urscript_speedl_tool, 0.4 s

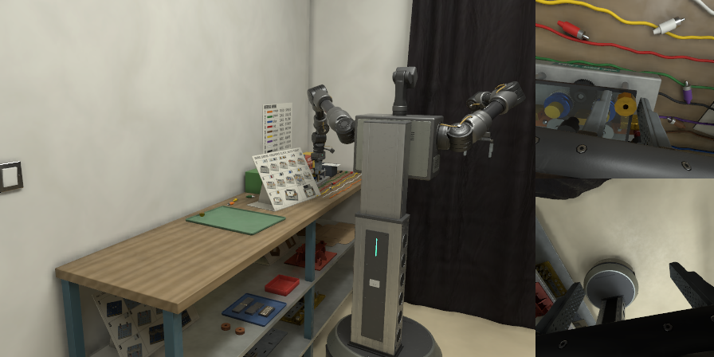R 1110 355 2318, 0 100 0, 84 0 -54, 110. L 310 516 2676, 0 100 -1, -50 0 -86, 34. Base. Camera 612, 0 20 98, 100 0 0

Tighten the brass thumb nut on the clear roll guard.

speedl(in_tool([0.000, 0.000, 0.000, 0.00, 0.00, 0.00]), a=5) # right
rq_move(0) # right
speedl(in_tool([-0.001, -0.001, -0.001, 0.00, 0.00, -0.32]), a=5) # left
rq_move(163) # left
set_base([0.000, 0.000, 0.000])
